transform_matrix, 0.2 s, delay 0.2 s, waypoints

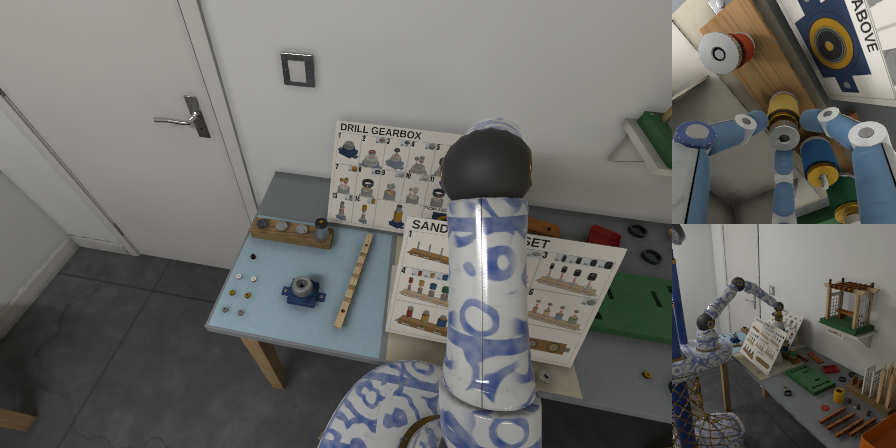R 578 -52 111, 1 0 -100, 47 -88 0, 33, tips 0 -24 146, 22 12 147, -21 12 146. Base. Camera 14 166 780, 61 13 -78, 20 -98 0
matrix: 0.884 0.467 0.007 0.578 0.467 -0.884 -0.002 -0.052 0.005 0.005 -1.000 0.111; gripper: 0.033; thumb: 0.000 -0.024 0.146; index: 0.022 0.012 0.147; middle: -0.021 0.012 0.146
base: 0.000 0.000 0.000

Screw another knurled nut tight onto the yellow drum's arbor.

matrix: 0.114 0.993 0.006 0.579 0.993 -0.114 -0.006 -0.053 -0.005 0.007 -1.000 0.111
